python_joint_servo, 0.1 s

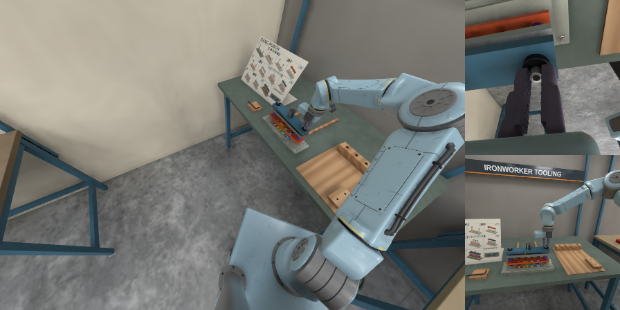R joints 21 49 46 89 -58 70 -124, 621 64 149, -1 0 -100, -62 -78 1, 12. Torso joints 582. Camera 5 210 700, 51 20 -84, 36 -93 0
arm.servo_j([0.365, 0.856, 0.803, 1.561, -1.020, 1.214, -2.170])
arm.gripper.move(0.012)
torso.move(0.582)

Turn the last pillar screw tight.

arm.servo_j([0.337, 0.832, 0.748, 1.567, -0.958, 1.181, -1.773])
arm.gripper.move(0.000)
